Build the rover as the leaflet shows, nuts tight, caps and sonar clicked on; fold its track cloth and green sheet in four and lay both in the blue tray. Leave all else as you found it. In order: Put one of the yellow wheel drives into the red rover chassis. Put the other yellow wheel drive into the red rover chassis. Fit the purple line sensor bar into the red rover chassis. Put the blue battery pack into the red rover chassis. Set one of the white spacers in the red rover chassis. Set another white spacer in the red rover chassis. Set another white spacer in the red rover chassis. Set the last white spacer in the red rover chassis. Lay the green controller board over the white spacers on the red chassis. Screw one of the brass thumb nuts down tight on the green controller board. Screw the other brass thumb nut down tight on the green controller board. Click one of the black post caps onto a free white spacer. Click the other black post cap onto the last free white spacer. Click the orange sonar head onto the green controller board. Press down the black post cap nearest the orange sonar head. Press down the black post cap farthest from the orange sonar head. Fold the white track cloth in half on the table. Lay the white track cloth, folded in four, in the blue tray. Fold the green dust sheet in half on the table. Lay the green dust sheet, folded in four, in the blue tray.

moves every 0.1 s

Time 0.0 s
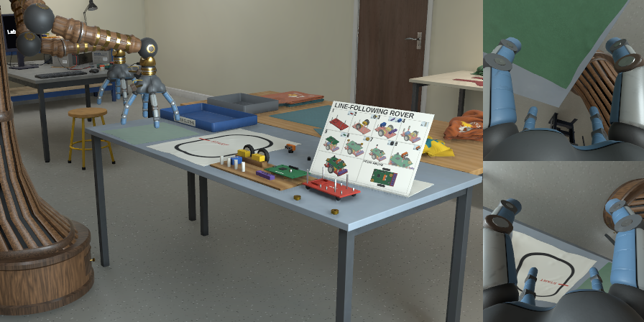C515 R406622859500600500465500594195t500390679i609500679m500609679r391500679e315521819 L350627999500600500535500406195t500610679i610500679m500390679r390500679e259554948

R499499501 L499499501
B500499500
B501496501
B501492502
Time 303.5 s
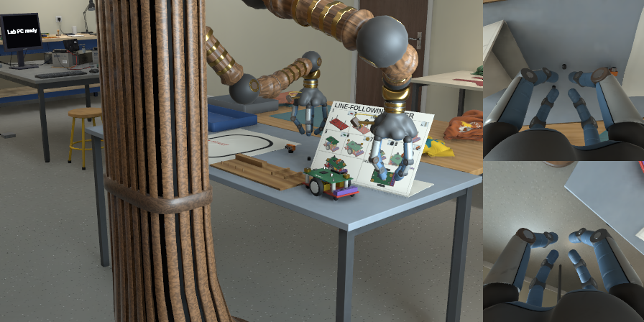C515 R607627677500600500587500550038t500471679i529500679m500529679r471500679e573526584 L567638866500600500402500521035t500528679i527500679m500473679r472500679e500583788

R499518500e502520502 L499519500e502519501
R499519500e502521501 L499520500e502519501
R499520500e502522502 L499520500e501519501
R499517500e502520501 L498517500e502519501
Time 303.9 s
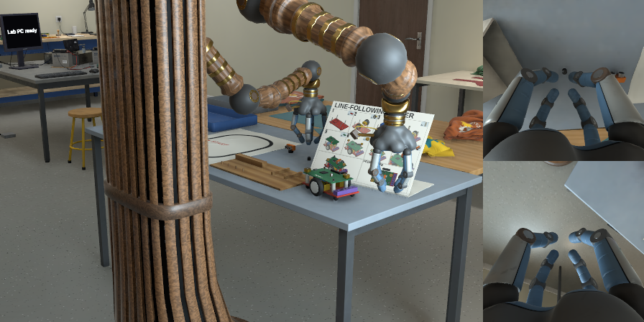C515 R607636677500600500587500550038t500471679i529500679m500529679r471500679e573535584 L567648866500600500402500521035t500528679i527500679m500473679r472500679e500592788

R498511500e502516500 L498511500e503517500
L499504500
hold
hold
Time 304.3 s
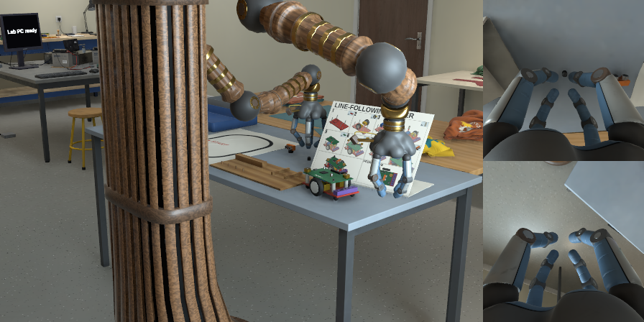C515 R607639677500600500587500550038t500471679i529500679m500529679r471500679e573538583 L567650866500600500402500521035t500528679i527500679m500473679r472500679e500596788

hold
hold
hold
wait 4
L499507501t500498500i498500500m500502500r502500500
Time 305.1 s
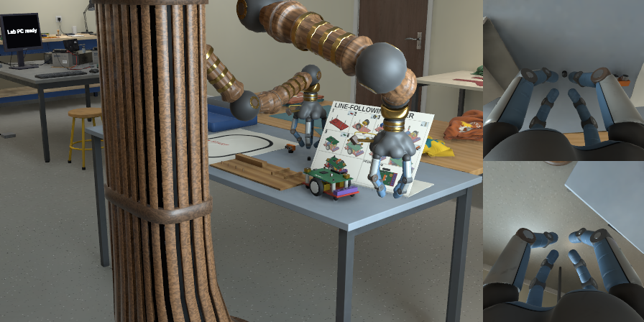C515 R607639677500600500587500550038t500471679i529500679m500529679r471500679e573539583 L567651866500600500402500521035t500528679i527500679m500473679r472500679e500596788

L499514501t500495500i495500500m500505500r505500500
L499516502t500495500
L499516502t500497498i496500498m500504498r504500498
L499516501t500493497i489500495m500511495r511500495
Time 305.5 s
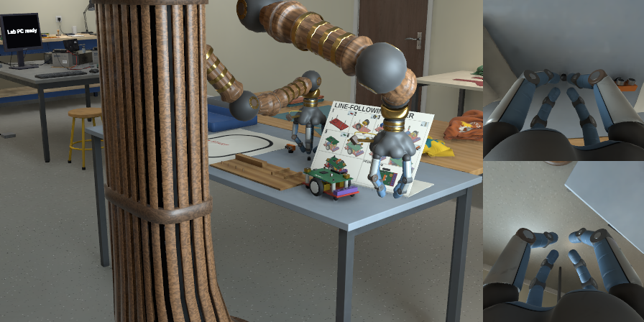C515 R607639677500600500587500550038t500471679i529500679m500529679r471500679e573539583 L568658867500600500402500520025t500522678i523500678m500477678r477500678e499597789

L499515501t500499499i498500499m500502499r502500499
L499511501t500496499i495500498m500505498r505500498
L498507500t500494497i492500496m500508496r508500496
L498505500t500494497
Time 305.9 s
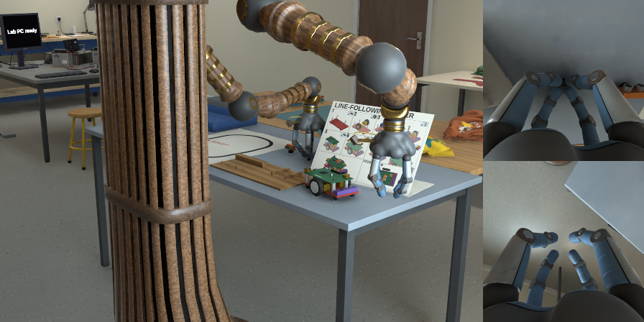C515 R607639677500600500587500550038t500471679i529500679m500529679r471500679e573539583 L568663867500600500402500521013t500517676i515500675m500485675r484500675e499597789

L499504500t500505503i507500504m500493504r493500504
L499502500
Li510500505m500490505
Li504500502m500496502
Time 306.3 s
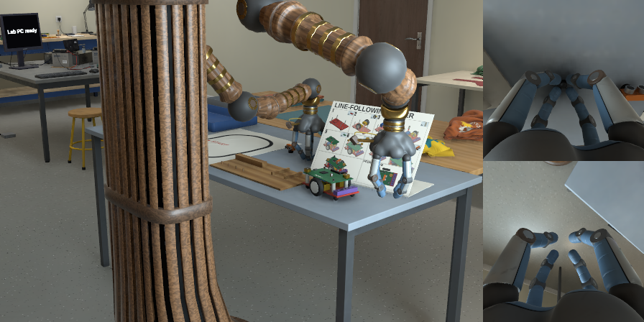C515 R607639677500600500587500550038t500471679i529500679m500529679r471500679e573539583 L568664867500600500402500520023t500521679i521500678m500479678r479500678e498597789

hold
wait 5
L499500500
L500501500
hold
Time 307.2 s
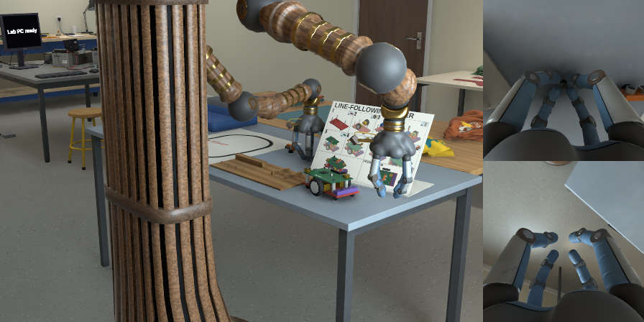C515 R607639677500600500587500550038t500471679i529500679m500529679r471500679e573539583 L568665867500600500402500521024t500522679i523500679m500478679r478500679e499597789

hold
L498500500
hold
hold
Li499500500
hold
L498501501m500501500
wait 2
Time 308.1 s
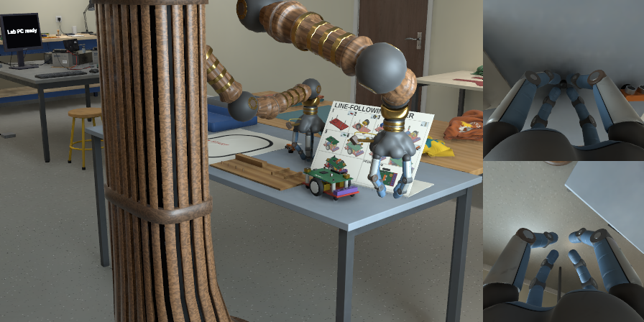C515 R607639677500600500587500550038t500471679i529500679m500529679r471500679e573539583 L568665867500600500402500521023t500522679i522500679m500478679r478500679e498597789

hold
Lt500495500i495500500m500505500r505500500
hold
Lt500495500i495500500m500505500r505500500
Lt500495500i495500500m500505500r505500500
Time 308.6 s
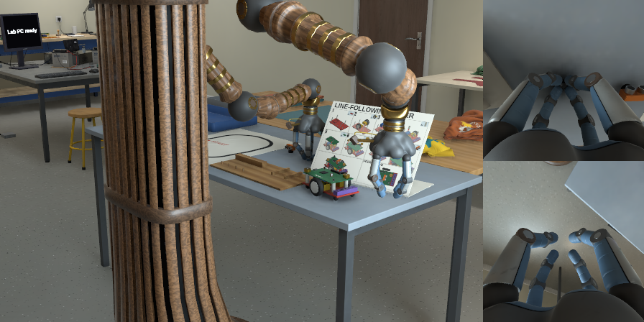C515 R607639677500600500587500550038t500471679i529500679m500529679r471500679e573539583 L568665867500600500402500521013t500517679i517500679m500483679r483500679e498597789

Lt500495500i495500500m500505500r505500500
Lt500500499i499500500m500500499r505500500
Lt500497498i495500497m500505497r504500497
Lt500493496i490500494m500510494r509500494
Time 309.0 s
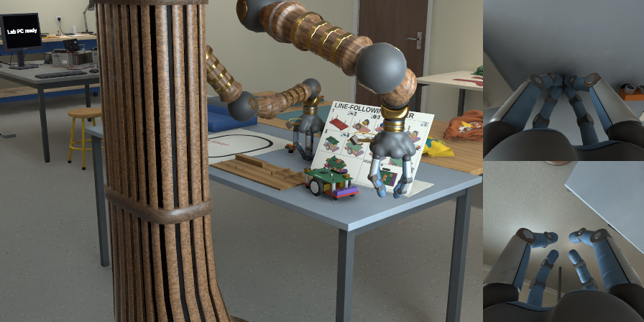C515 R607639677500600500587500550038t500471679i529500679m500529679r471500679e573539583 L568665867500600500402500520011t500515679i515500679m500484679r485500679e498597789

Lt500490495i485500492m500515492r513500492
hold
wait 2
L499497500i487500493
L499493500
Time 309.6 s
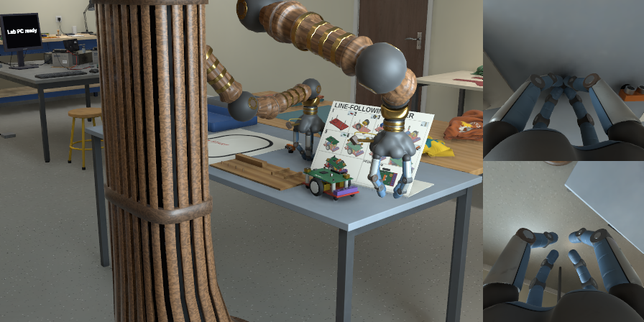C515 R607639677500600500587500550038t500471679i529500679m500529679r471500679e573539583 L568664867500600500402500520009t500515679i514500679m500485679r485500679e498597789

L499490500
L498489499
L495484496
L491479492
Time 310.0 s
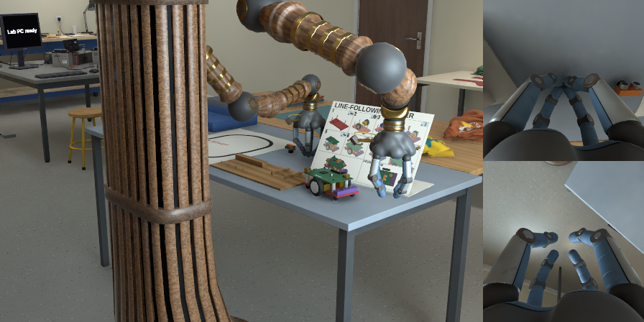C515 R607639677500600500587500550038t500471679i529500679m500529679r471500679e573539583 L567659867500600500402500520009t500515679i514500679m500485679r485500679e498598788

L486473486
L482470480
L478473473e488512481
L478478468e486512480
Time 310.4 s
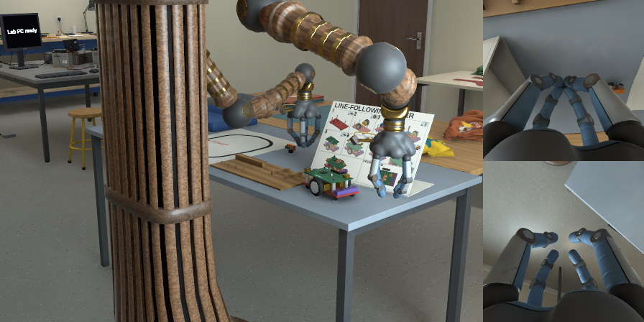C515 R607639677500600500587500550038t500471679i529500679m500529679r471500679e573539583 L560647858501600501402501520009t500515679i514500679m500485679r485500679e493603781

L483485473e488509485
L489491481
L492494484e500502489
L493494484e509498478
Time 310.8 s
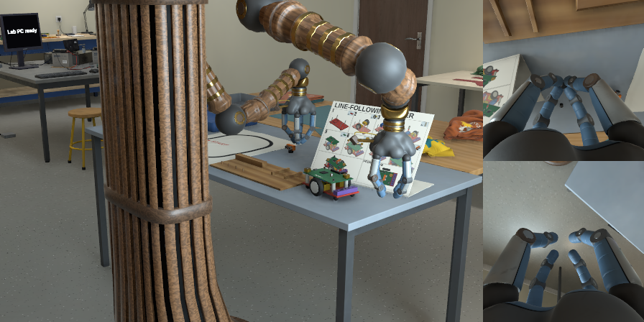C515 R607639677500600500587500550038t500471679i529500679m500529679r471500679e573539583 L554642848500600501402500520009t500515679i514500679m500485679r485500679e488607775

L493494484e514495471
L493494479e513494467
L492495471e509494463
L493496466e505495462
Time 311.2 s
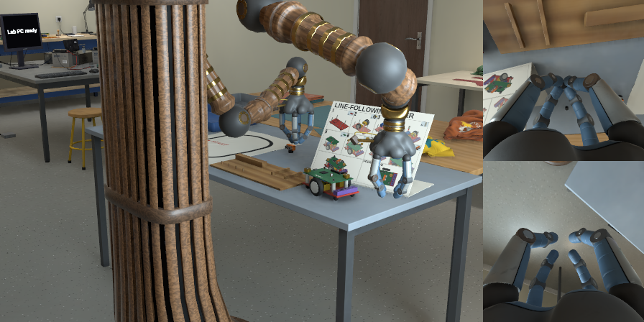C515 R607639677500600500587500550038t500471679i529500679m500529679r471500679e573539583 L551640838501600500402501520009t500515679i514500679m500485679r485500679e491605761

L498496460e502496462
L504497456e502494461
L509498453e506488456
L513498453e512480450
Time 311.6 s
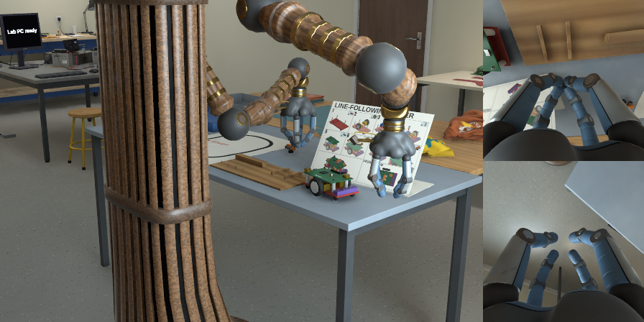C515 R607639677500600500587500550038t500471679i529500679m500529679r471500679e574539583 L553639820501600500402501520009t500515679i514500679m500485679r485500679e491603742

L516498454e517472448
L519499457e520467449
L521500459e520462451
L522501460e519459454
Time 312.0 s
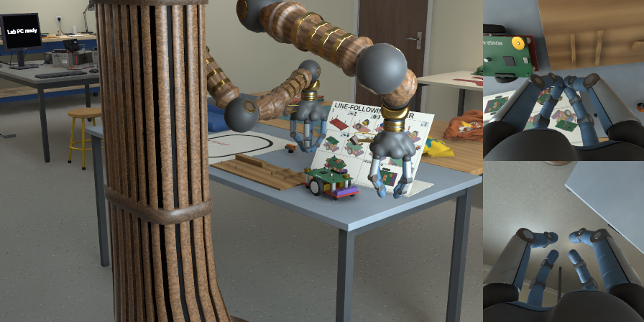C515 R607639677500600500587500550038t500471679i529500679m500529679r471500679e574539583 L561639801500600500402501520009t500515679i514500679m500485679r485500679e498590720

L524502460e512466464
L523502463e504481477
L519502472e500490487
L513502482
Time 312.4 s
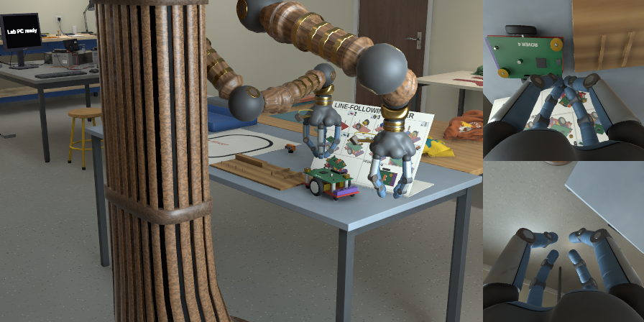C515 R607639677500600500587500550038t500471679i529500679m500529679r471500679e574539584 L571640785500600500402500520009t500515679i514500679m500485679r485500679e501580709

L506500491
hold
Li486500492m500513493r512501493
hold
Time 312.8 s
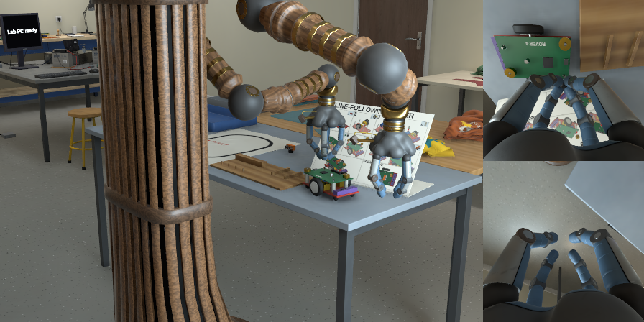C515 R607639677500600500587500550038t500471679i529500679m500529679r471500679e574539584 L573640783500600500402500520009t500515679i514500679m500485679r485500679e501579708

hold
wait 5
L499500500
L499503501
L499507501
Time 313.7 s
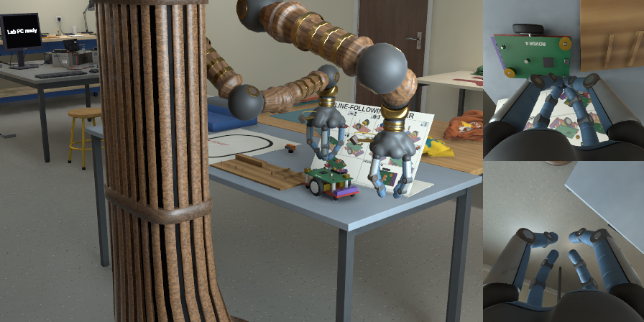C515 R607639677500600500587500550038t500471679i529500679m500529679r471500679e574539584 L573641783500600500402500521009t500515679i514500679m500485678r485500678e501579708

L498508501
L498508501
L498508501
L498508500
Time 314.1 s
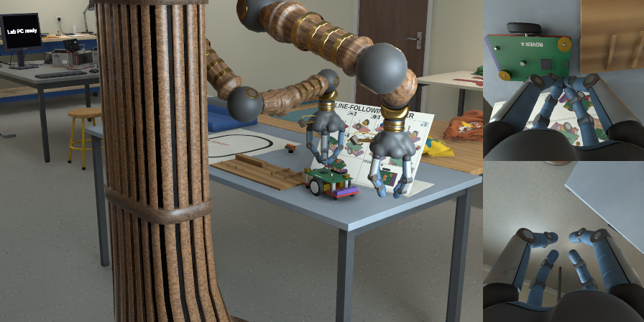C515 R607639677500600500587500550038t500471679i529500679m500529679r471500679e574539584 L573645783500600500402500520009t500515679i514500679m500485678r485500678e500581709

L499505500
L499502500
hold
L498500500
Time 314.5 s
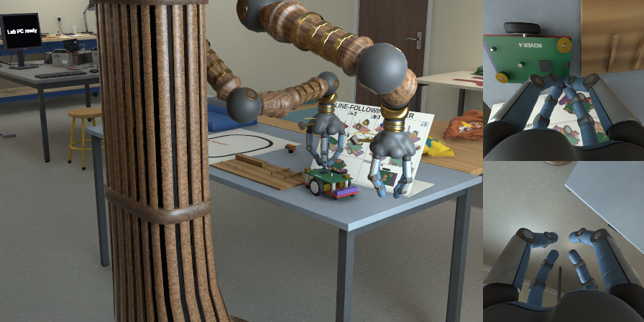C515 R607639677500600500587500550038t500471679i529500679m500529679r471500679e574539584 L573647783500600500402500521009t500515679i514500679m500485678r485500678e499582709

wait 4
L499499500
L499498500
hold
hold
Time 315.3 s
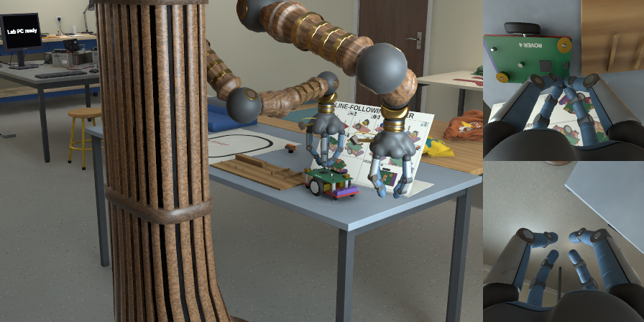C515 R607639677500600500587500550038t500471679i529500679m500529679r471500679e574539584 L573647783500600500402500520009t500515679i514500679m500485678r485500678e499582709

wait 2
L499500500t500491495m500512494
L499501500
L498501500
L498501500
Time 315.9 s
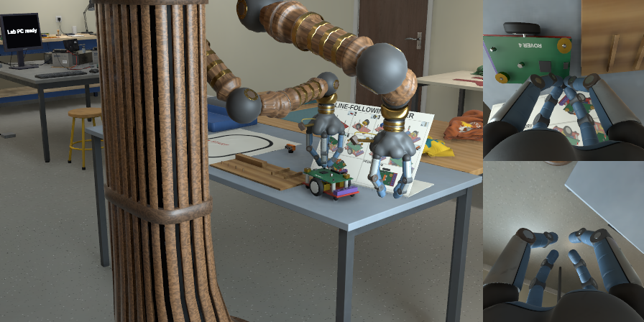C515 R607639677500600500587500550038t500471679i529500679m500529679r471500679e574539584 L573647783500600500402500521009t500515679i514500679m500485679r485500678e499582709

L499502500
L499502501
L498501501
hold
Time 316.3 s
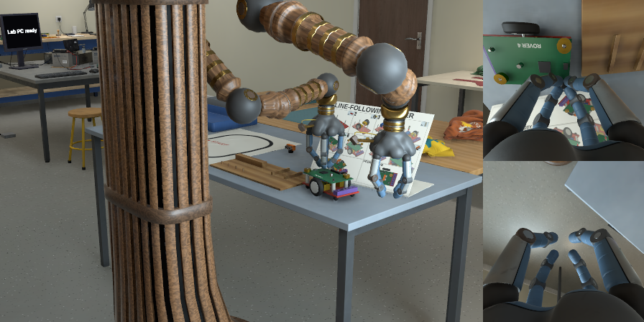C515 R607639677500600500587500550038t500471679i529500679m500529679r471500679e574539584 L572648783500600500402500521009t500515679i514500679m500485679r485500678e499582710

L499500500
hold
hold
L498500500
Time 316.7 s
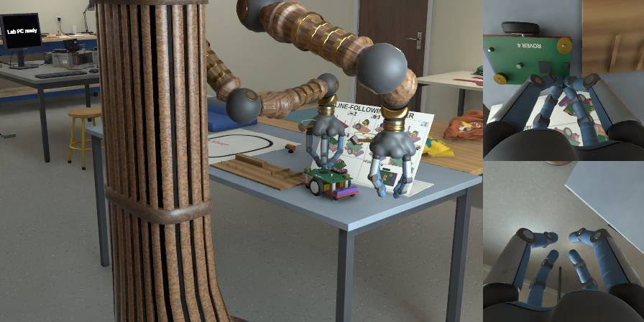C515 R607639677500600500587500550038t500471679i529500679m500529679r471500679e574539584 L573648783500600500402500520009t500515679i514500679m500485679r485500678e499582710

hold
L499501500
L499501500
hold
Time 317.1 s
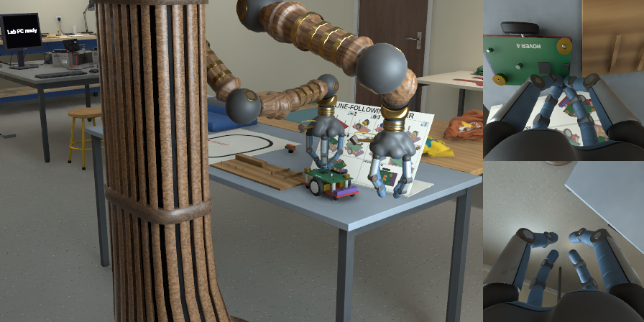C515 R607639677500600500587500550038t500471679i529500679m500529679r471500679e574539584 L573649783500600500402500520009t500515679i514500679m500485679r485500678e499583710

hold
L499501500
L499502500
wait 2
Li486500491m501512493r512500494
L498503500
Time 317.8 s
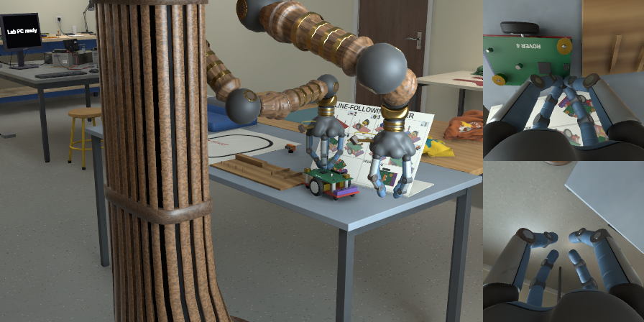C515 R607639677500600500587500550038t500471679i529500679m500529679r471500679e574539584 L573649783500600500402500520009t500514679i514500679m500485679r485500678e499583710

hold
L499503500
L499504500
L498505500
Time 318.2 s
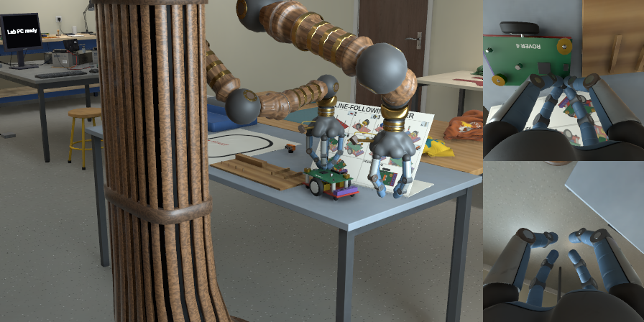C515 R607639677500600500587500550038t500471679i529500679m500529679r471500679e574539584 L573650783500600500402500520009t500514678i514500678m500485678r485500678e499583710

hold
L499504501
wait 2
L499503500
L499502500e502497498
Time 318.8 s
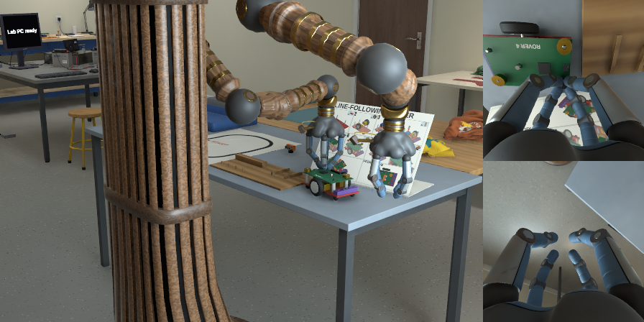C515 R607639677500600500587500550038t500471679i529500679m500529679r471500679e574539584 L573650783500600500402500520009t500514678i514500678m500485678r485500678e499583710

L499501500
L499499500
L499498500
L499498500
L499497500
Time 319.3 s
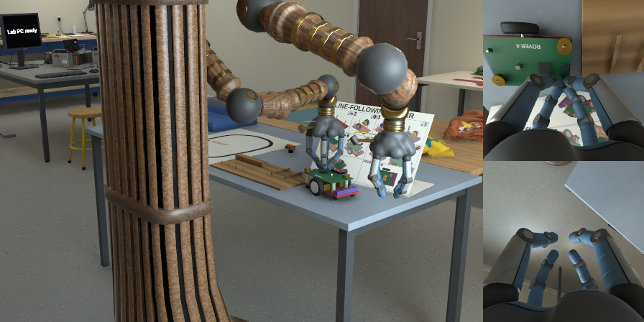C515 R607639677500600500587500550038t500471679i529500679m500529679r471500679e574539584 L573649783500600500402500520009t500514679i514500678m500485678r485500679e499582709

L499496500
hold
hold
L498497501
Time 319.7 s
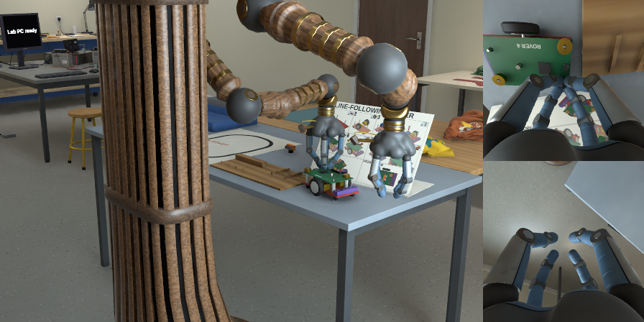C515 R607639677500600500587500550038t500471679i529500679m500529679r471500679e574539583 L573649783500600500402500521009t500514679i514500678m501485679r485500679e499582709

hold
hold
hold
hold
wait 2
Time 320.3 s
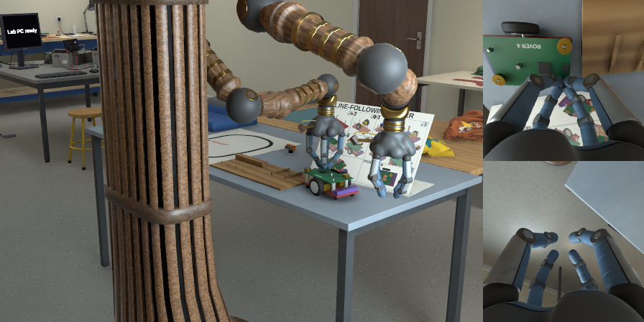C515 R607639677500600500587500550038t500471679i529500679m500529679r471500679e574539583 L572649783500600500402500520009t500514679i515500678m501485679r485500679e499582709

L499497500i486500493r512500493
L499496500
L499496500
L498496500
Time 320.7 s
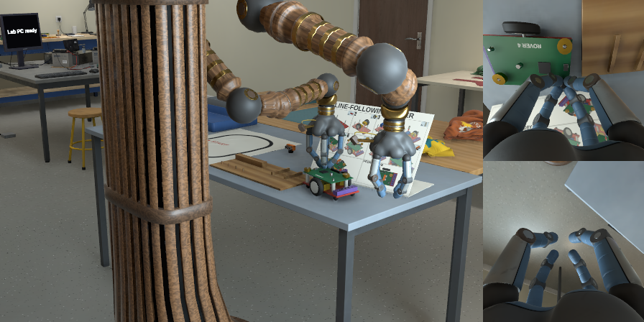C515 R607639677500600500587500550038t500471679i529500679m500529679r471500679e574539583 L573648783500600500402500520009t500514679i515500679m501485679r485500678e499582709

hold
hold
L499498501
hold
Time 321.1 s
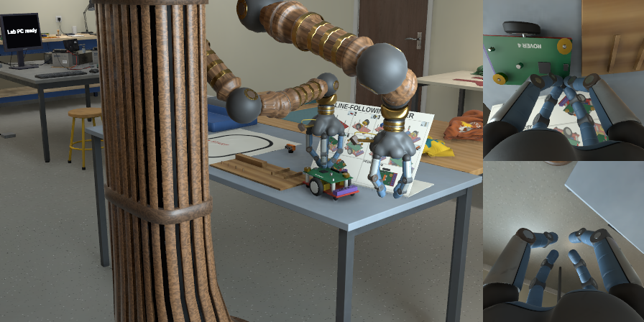C515 R607639677500600500587500550038t500471679i529500679m500529679r471500679e574539583 L572648783500600500402500520009t500514679i515500679m501485679r486500678e499582709

hold
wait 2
Li485500491m499512493
hold
hold
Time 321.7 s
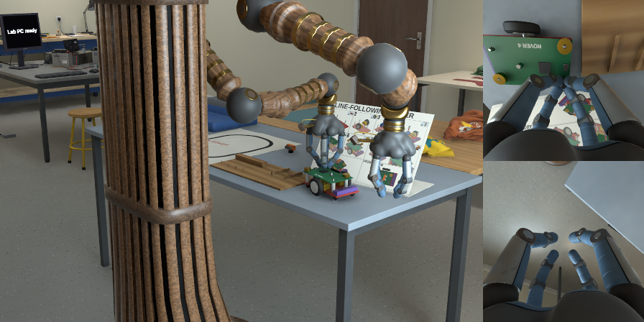C515 R607639677500600500587500550038t500471679i529500679m500529679r471500679e574539583 L573648783500600500402500520010t500514679i515500679m501485679r485500678e499582709

hold
L499499500
L499501500
L498501500
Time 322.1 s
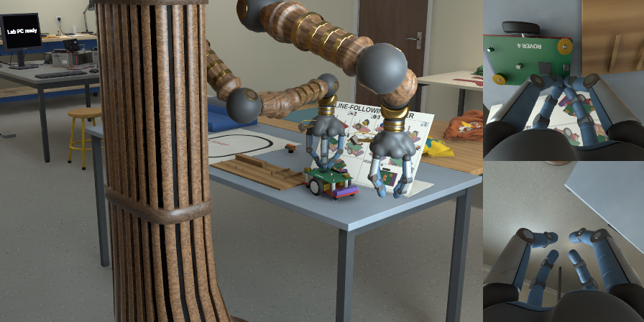C515 R607639677500600500587500550038t500471679i529500679m500529679r471500679e574539584 L573649783500600500402500520009t500514679i514500679m500485679r485500679e499582709

L498501500
L499501499
L499500499
Li487499493
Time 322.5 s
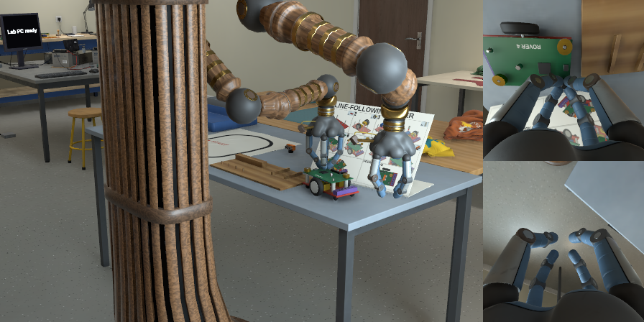C515 R607639677500600500587500550038t500471679i529500679m500529679r471500679e574539584 L572649783500600500402500520010t500515679i514500679m500485679r484500679e499582710

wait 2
Lt500494497i491500495m500508496r509500495
Lt500499499i498500499m500502499r502500499
Lt500501500i501500500m500499500r499500500
Lt500501500i502500500m500499500r499500500
Lt500502500i502500500m500498500r499500500
Lt500502499i503500499m500498499r498500499
Lt500506499i506500500m500494500r494500499
Lt500505500i506500500r494500499
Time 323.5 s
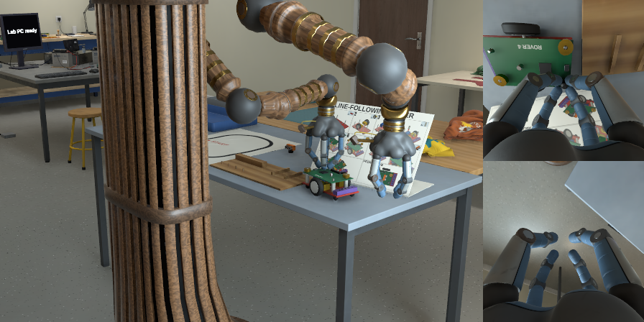C515 R607639677500600500587500550038t500471679i529500679m500529679r471500679e574539583 L573649783500600500402500521018t500519678i518500678m500482678r480500679e499582709

Lr496500500
hold
Lr501500500
hold
Lr501500500
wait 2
